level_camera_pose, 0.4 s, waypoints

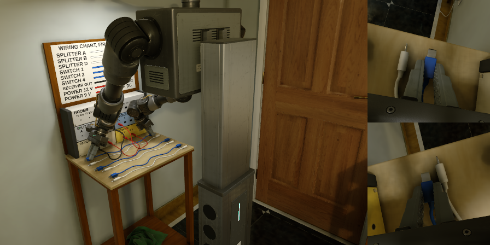R -214 629 1524, 36 87 34, 69 0 -72, 15. L -492 628 1235, -39 82 -42, -73 0 69, 15. Base. Camera 656, -1 35 94, 100 3 0
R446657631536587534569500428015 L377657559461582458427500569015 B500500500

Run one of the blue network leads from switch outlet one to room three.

R457646622526587542585500448000 L386646547451582469447500585000
